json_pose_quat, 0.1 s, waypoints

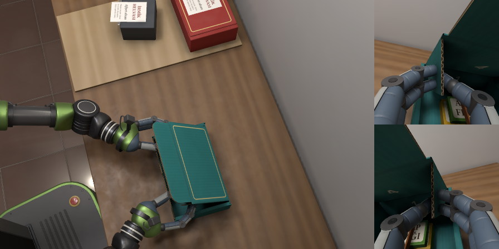R 523 -218 126, 97 -10 -20, -14 -97 -18, 0, tips 0 -7 145, 12 8 145, -12 7 145. L 567 -18 126, 93 -32 -20, -29 -94 18, 0, tips 0 9 144, 12 -7 145, -12 -6 145. Base. Camera 433 -381 1208, 16 31 -94, 89 -46 0
{"right": {"position": [0.523, -0.218, 0.126], "rotation": [0.026, -0.767, 0.111, -0.632], "gripper": 0.000, "thumb": [0.000, -0.007, 0.145], "index": [0.012, 0.008, 0.145], "middle": [-0.012, 0.007, 0.145]}, "left": {"position": [0.567, -0.018, 0.126], "rotation": [0.160, 0.773, -0.058, 0.611], "gripper": 0.000, "thumb": [0.000, 0.009, 0.144], "index": [0.012, -0.007, 0.145], "middle": [-0.012, -0.006, 0.145]}, "base": [0.000, 0.000, 0.000]}

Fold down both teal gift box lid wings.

{"right": {"position": [0.514, -0.218, 0.102], "rotation": [0.014, -0.695, 0.096, -0.713], "thumb": [0.000, 0.007, 0.138], "index": [0.012, -0.001, 0.142], "middle": [-0.012, -0.001, 0.142]}, "left": {"position": [0.560, -0.014, 0.102], "rotation": [0.167, 0.699, -0.058, 0.693], "gripper": 0.001, "thumb": [0.000, -0.004, 0.138], "index": [0.012, 0.001, 0.142], "middle": [-0.012, 0.003, 0.142]}}
